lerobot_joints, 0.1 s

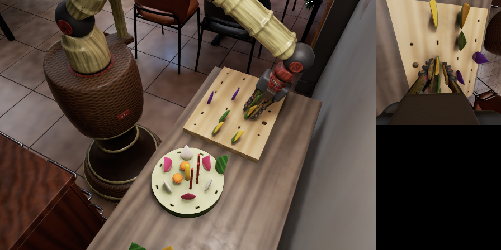R joints -28 43 21 60 2 74 97, 608 321 894, -29 -11 -95, -89 -33 31, 23. Torso joints 198. Base. Camera 935 -266 1640, -46 39 -80, 66 75 -1
{"j1.pos": -28.1, "j2.pos": 42.9, "j3.pos": 20.6, "j4.pos": 59.9, "j5.pos": 2.3, "j6.pos": 74.3, "j7.pos": 96.8, "grip.pos": 17, "t1.pos": 197.6, "forward.pos": 0.0, "left.pos": 0.0, "turn_left.pos": 0.0}

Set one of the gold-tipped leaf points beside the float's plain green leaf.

{"j1.pos": -28.1, "j2.pos": 42.7, "j3.pos": 21.6, "j4.pos": 60.8, "j5.pos": 2.4, "j6.pos": 72.4, "j7.pos": 96.7, "grip.pos": 17, "t1.pos": 197.7, "forward.pos": 0.1, "left.pos": 0.1, "turn_left.pos": 0.0}
